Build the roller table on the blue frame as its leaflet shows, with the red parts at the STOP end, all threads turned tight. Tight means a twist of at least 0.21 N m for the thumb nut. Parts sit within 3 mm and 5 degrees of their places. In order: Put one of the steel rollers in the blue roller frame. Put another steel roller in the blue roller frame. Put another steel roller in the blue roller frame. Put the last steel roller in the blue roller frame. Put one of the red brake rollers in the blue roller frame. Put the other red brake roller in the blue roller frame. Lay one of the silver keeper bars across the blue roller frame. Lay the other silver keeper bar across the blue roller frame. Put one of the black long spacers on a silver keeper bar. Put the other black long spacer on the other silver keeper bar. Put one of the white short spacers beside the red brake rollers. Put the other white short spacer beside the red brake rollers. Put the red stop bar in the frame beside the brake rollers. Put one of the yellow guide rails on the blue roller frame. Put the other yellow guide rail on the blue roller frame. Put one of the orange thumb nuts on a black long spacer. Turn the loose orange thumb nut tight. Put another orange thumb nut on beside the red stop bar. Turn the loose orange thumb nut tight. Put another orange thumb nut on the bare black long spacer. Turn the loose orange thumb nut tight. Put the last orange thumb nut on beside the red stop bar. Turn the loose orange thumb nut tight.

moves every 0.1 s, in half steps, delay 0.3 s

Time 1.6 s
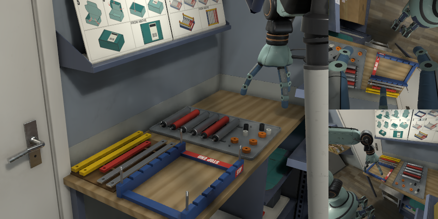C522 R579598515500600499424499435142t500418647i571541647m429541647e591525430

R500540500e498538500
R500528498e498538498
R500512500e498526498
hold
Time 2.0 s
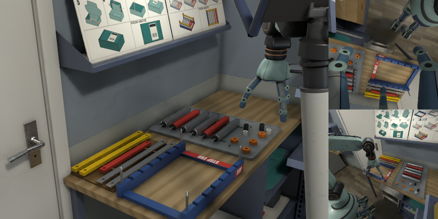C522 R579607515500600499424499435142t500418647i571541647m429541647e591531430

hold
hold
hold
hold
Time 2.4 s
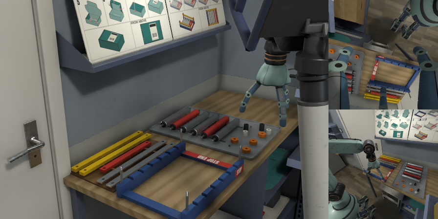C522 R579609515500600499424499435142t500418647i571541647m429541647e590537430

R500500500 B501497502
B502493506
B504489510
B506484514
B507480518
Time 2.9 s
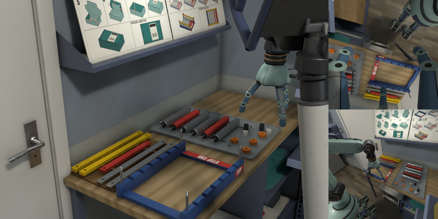C522 R579609516500600499424499435142t500418647i571541647m429541647e591537430

B509476521
B510473524
B511470526
B512468528
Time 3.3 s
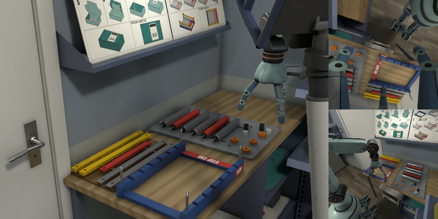C522 R579609523500600499428499431142t500418647i571541647m429541647e595537438

B513466531
B513465532
B514463533
B514462533
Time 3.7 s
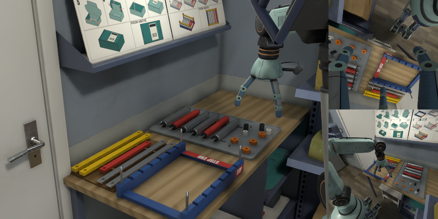C522 R579609535500600499434499425142t500418647i571541647m429541647e602537452

B514463533
B514464532
B513465531
B512467529
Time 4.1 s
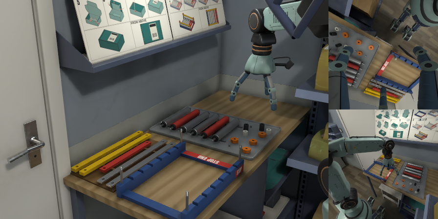C522 R577610546500600499441499420142t500418647i571541647m429541647e606537463

B511469527
R500500498 B511472525
B510475523
B508479519
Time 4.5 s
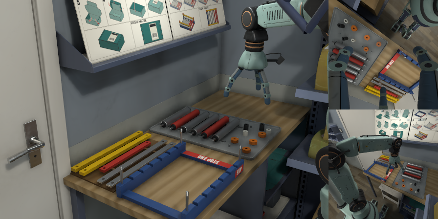C522 R573610560500600499449499414142t500418647i571541647m429541647e612537482

B506483515
B504487512
B503491508
B502495504
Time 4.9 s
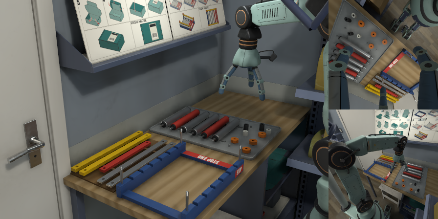C522 R570610567500600499454499411142t500418647i571541647m429541647e613537492

hold
hold
hold
hold
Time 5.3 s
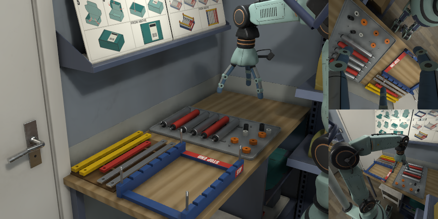C522 R569610569500600499456499410142t500418647i571541647m429541647e614537495

hold
B505498500
B516492502
B527487503
B530486503
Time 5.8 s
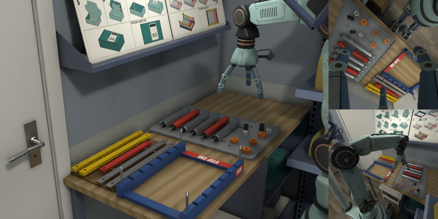C522 R570609569500600499456499410142t500418647i571541647m429541647e613537495

B521490502
hold
hold
hold
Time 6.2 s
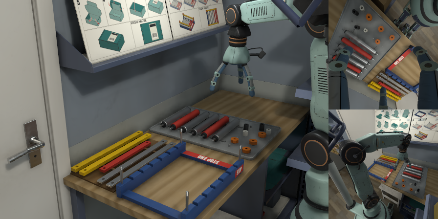C522 R562610577500600499456499410142t500418647i571541647m429541647e607537503

hold
hold
hold
hold
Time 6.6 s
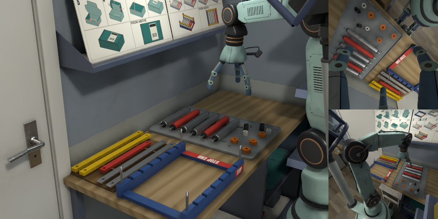C522 R562609578500600499457499410142t500418647i571541647m429541647e606537504

hold
R500510506500510500500t500504500i496498500m504498500
R501520512500520500500t500512500i490494500m510494500
R501528518500528500500i490494500m510494500
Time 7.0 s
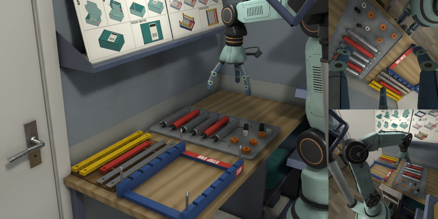C522 R561610578500600499457499410142t500418647i571541647m429541647e606537504

R501532520500532500500t500510500i491495500m509495500
R501532520500534500500t500507500i491495500m509495500
R501532520500534502500t500506500i491495500m509495500
R501532520502534502500t500505500i491495500m509495500
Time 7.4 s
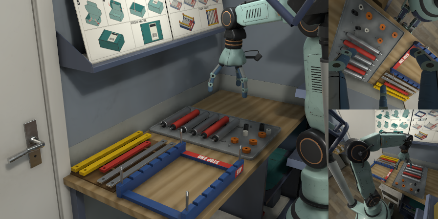C522 R561614581500600499443499418125t500429647i561535647m439535647e604537507

R501532522502534500500t500506500i491495500m509495500
R501534522500536500500t500507500i491495500m509495500
R501534520500536500500t500508500i491495500m509495500
R501534520500534502500t500508500i490494500m510494500
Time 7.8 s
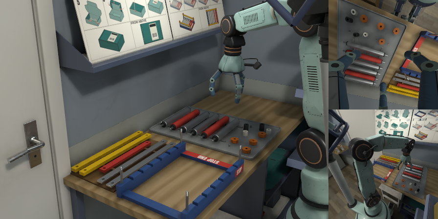C522 R562620585499600499426499433107t500436647i552530647m448530647e602538510

R501532520500532502500t500508500i490494500m510494500
R501532520500534500500t500508500i490494500m510494500
R501532522502534500500t500508500i490494500m510494500
R501532522502534500500t500511500i495497500m505497500
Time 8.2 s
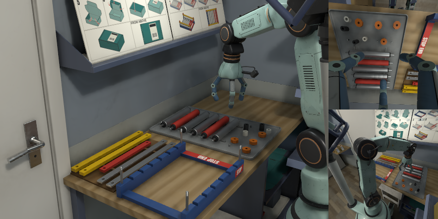C522 R562629590499600499409499458083t500446647i541523647m459523647e599539517

R501532522500534502500t500512499i495497499m505497499
R501532520500534502500i498499499m502499499
R501532520500534500500t500506499i489494497m511494497
R501534520500534500500t500504500i499500500m501500500
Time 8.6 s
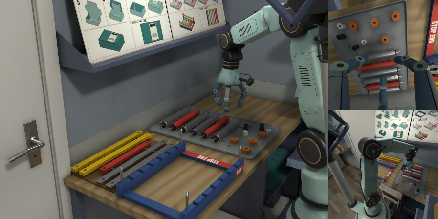C522 R562635594499600500402499480062t500455647i531518647m469518647e597540521

R501534520500534502500t500506499i492496498m508496498
R501532520500534502500t500514497i487492495m513492495
R501532520500534500500t500500501i503502501m497502501
R501534522500534500500t500497501i507504502m493504502
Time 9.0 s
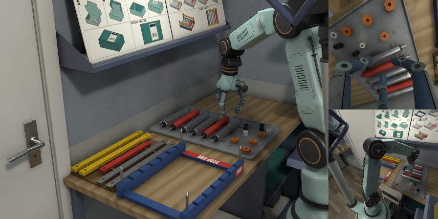C522 R562642598499600500400499506046t500465646i525514645m475514645e595542526

R501534522500534502500t500493502
R501532520502534502500
R501530518500534500500
R501526516500528500500
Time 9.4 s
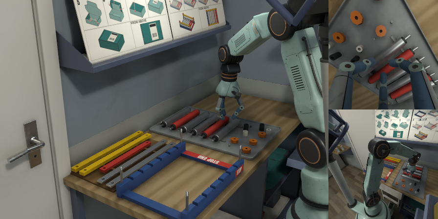C522 R563650603498600500405498532041t500469646i523514645m477514645e593545532

R501520512500520500500
R500510506500510502500
hold
hold
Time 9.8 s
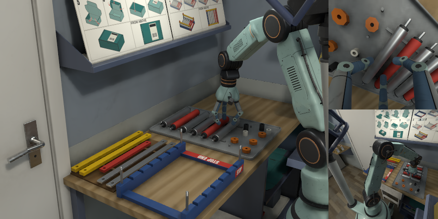C522 R563657607498600501417498555050t500467647i528517646m472517646e590548538

hold
hold
R500504500
R500508500
R500510500
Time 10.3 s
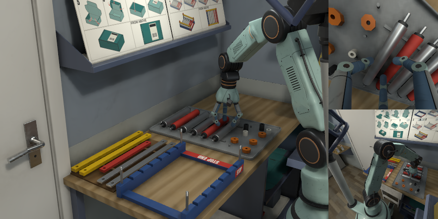C522 R563657608497600501418497557050t500467647i528517646m472517646e591548539

R498510500
R498512500502502500500
R500512500
R500510500500500500500
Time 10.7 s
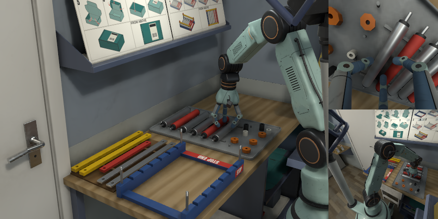C522 R563659608497600501418497557050t500467647i528517646m472517646e590548540

R500510500
R500512500
R500512500
R498512500
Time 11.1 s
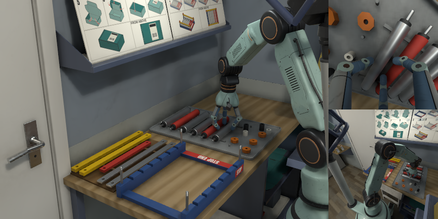C522 R563662608497600501418497558050t500467647i528517646m472517646e590549540

R498512500
R500508500
hold
hold
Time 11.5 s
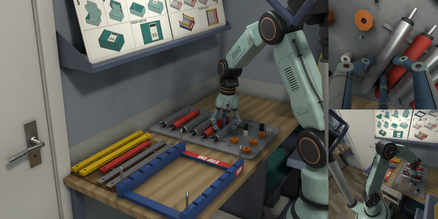C522 R562664608497600501418497558050t500467647i528517646m472517646e589549541

Rt500505500i493496500m507496500
Ri492495500m508495500
Rt500505500i496498500m504498500
Rt500499500i496497500m504497500
Rt500504499i497498499m503498499
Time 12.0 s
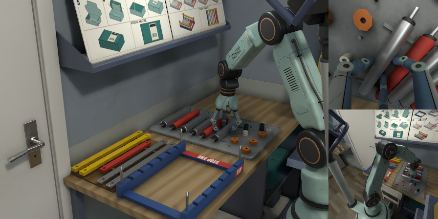C522 R562665608497600501418497558045t500469647i526515646m474515646e589550542

Rt500508498i493495497m508495497
Rt500512496i489493495m511493495
hold
Rt500512496i491493496m508492496
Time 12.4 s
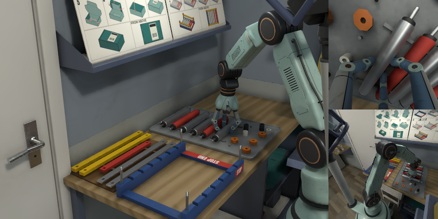C522 R562665608497600501418497558038t500469647i522513647m478513647e589550542

Ri495493497m504493497
Ri497492498m503492498
hold
hold
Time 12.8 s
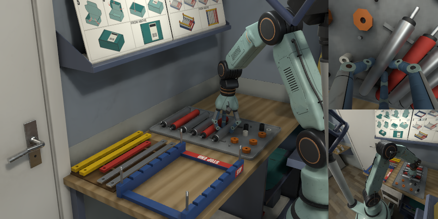C522 R562665608497600501418497558029t500471647i515512644m485512644e589550542

R500486500
R500472500i498492498m502491498
R498458494500496500500
R491446482500490498500
R478442461500480498500t500513495i499491498
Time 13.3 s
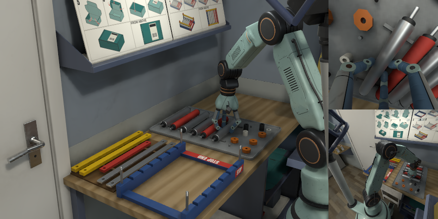C522 R562663608497600501418497558029t500471647i515512645m484512645e589549541

R466446440500472498500
R455452416500466498500
R446456401500464500500i500492498m501492498
R442464395500464500500
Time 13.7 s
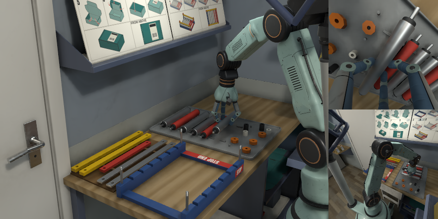C522 R559652602498600501413498548029t500470647i515511645m484511645e592544531

R442470393500464498500
R442476391500464498500t500514495i500492498m500491498
R439480387498462500500
R439486389498462500500
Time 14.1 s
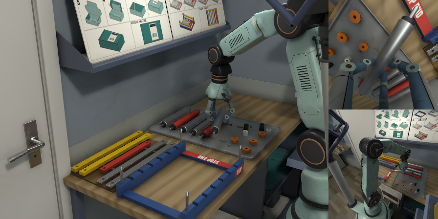C522 R549644583498600502404498527029t500470647i516511645m484511645e595540520

R439490389498462498500
R439494387498460498500
R437498387498460500500
R435504388498460500500
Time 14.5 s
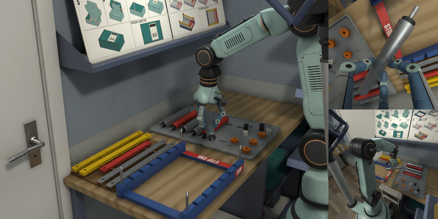C522 R535640556499600502400499495029t500470647i516511645m484511645e601538512

R435508390498460500500
R435514390498460500500
R436520392496462498500
R436526392496462498500
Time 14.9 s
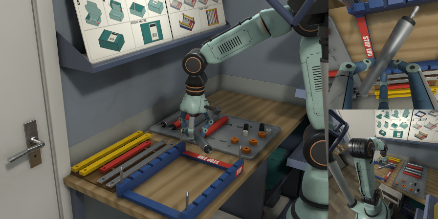C522 R522640532500600502406501466029t500470647i516511645m484511645e597539512

R438530395498462500500
R442534403498464500500
R447538413498466500500
R458538430498472500500
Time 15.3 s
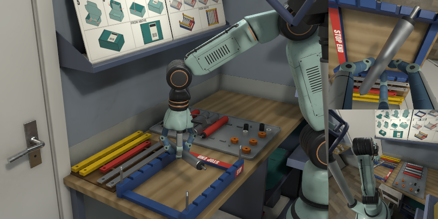C522 R509644509501600501420501440029t500470647i516511645m484511645e584543510

R469534448498478500500
R480524467498484500500
R489514481498490500500
R495506490
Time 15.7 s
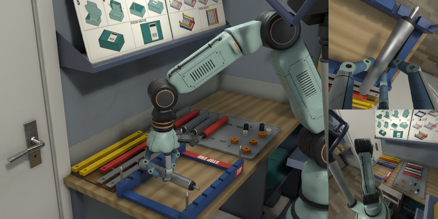C522 R499652491501600501436501423029t500470647i516511645m484511645e572548505

hold
hold
hold
hold
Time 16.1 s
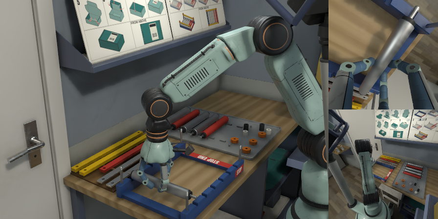C522 R496655487501600500441501419029t500470647i516511645m484511645e570549504

R500504498500500502500
R502510494
R502516494
R502518498
R500516500
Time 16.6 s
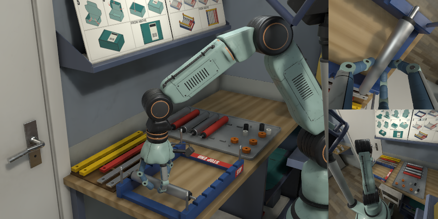C522 R496656487500600500441500419029t500470647i516511645m484511645e570549504

R500512500t500511496i500496499m501496498
R500506500t500504499i500498500m500498500
Rt500499500i501500500m499500500
Rt500496500i503501500m497501500
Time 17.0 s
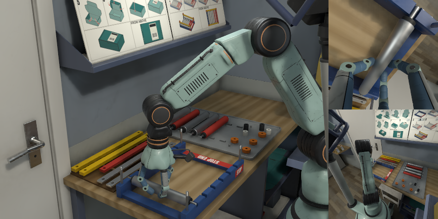C522 R497660487500600500441500419030t500470647i516511645m484511645e568550504

Ri504501500m496501500
hold
hold
Rt500502500i503502500m497502500
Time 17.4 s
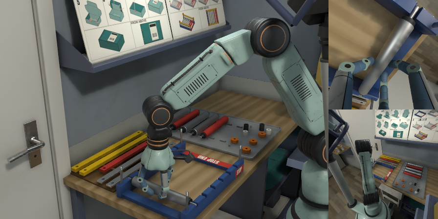C522 R497660487500600500441500419034t500467647i517512645m483512645e568551504

Rt500503500i505502501m495502501
Ri505502501m495502501
hold
Ri502501501
Rt500502499
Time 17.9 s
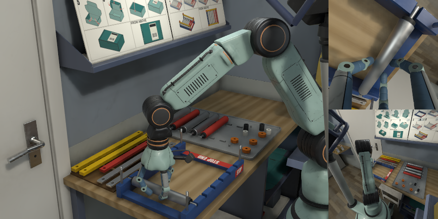C522 R497660487500600500441500419039t500468647i521513645m479514645e568551504

Rt500500499i503502500m497501500
R500492500i503501500
R500482500t500499499
R502464508500506500500t500499500m498501501
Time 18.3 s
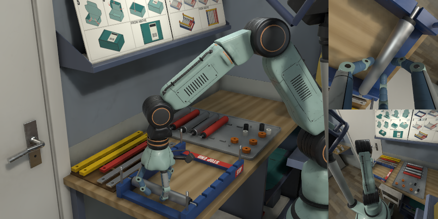C522 R497660487500600500441500419044t500469647i525515646m475515646e568551504

R505450520500512502500t500501500i500499500m500500501
R517446549500524502500t500504499i495497499m505497499
R529448580500534502500t500499501i500500501m501500500
R536456604500536500500t500499501
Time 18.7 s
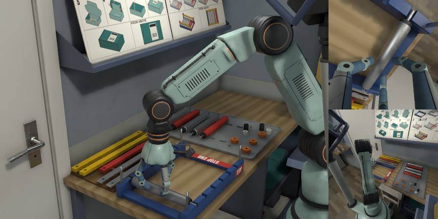C522 R497654488500600500438500421048t500468646i527516646m472516646e570549504

R541466614500536500500t500498501
R541474618502536500500i501501500m498501500
R543476618502536500500
R545478620502536500500
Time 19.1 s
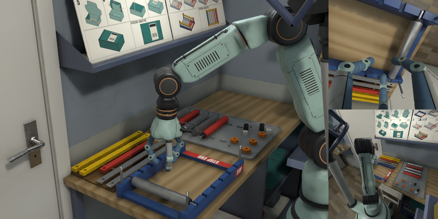C522 R504643510498600500419498441046t500468647i527515647m474516646e584543511

R543482622502536500500
R543486622500538500500
R543490622500538500500
R543498624502538500500
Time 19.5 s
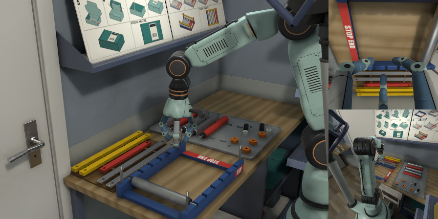C522 R513638536498600500406498465047t500468647i527516647m472516646e592541514

R543506622502538498500
R541514622502538498500
R541522622502538500500
R541528622500538500500
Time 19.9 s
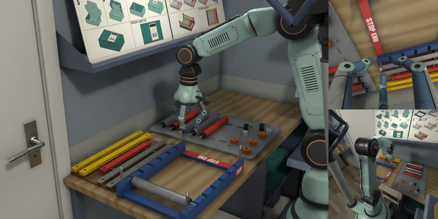C522 R523637562498600500400498493047t500468647i527516647m472516646e591541518

R539534620500538500500
R539540620502538500500
R539542616502536500500
R536544608502534500500
